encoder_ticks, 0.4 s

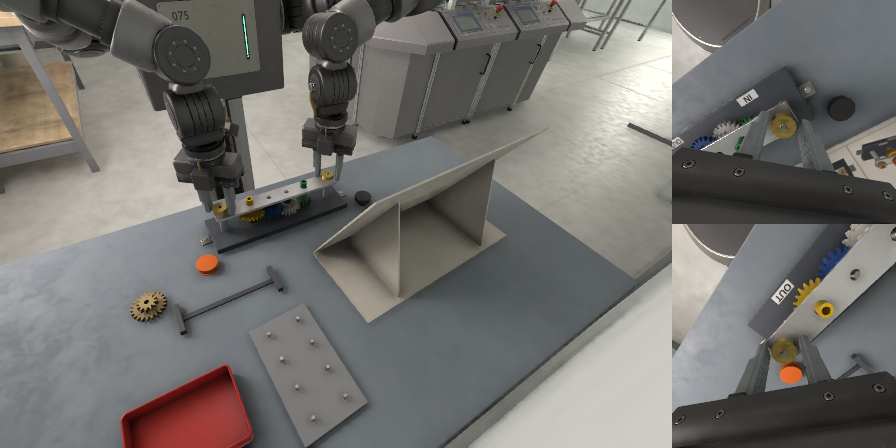R joints 120 14 -127 113 -53 17 -139, 478 -134 932, 0 0 -100, 59 81 0, 37. L joints 110 17 -110 110 -70 14 137, 481 120 933, 0 0 -100, 70 71 0, 37. Torso joints 681. Base. Camera 1010 -214 1401, -57 40 -71, 52 85 6
3418,2207,607,3332,1445,2240,464,37,3303,2238,798,3297,1246,2202,3611,37,681,0,0,2048

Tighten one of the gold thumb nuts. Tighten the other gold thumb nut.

3427,2201,591,3334,1463,2242,246,37,3295,2238,807,3295,1237,2198,3836,37,681,0,0,2048
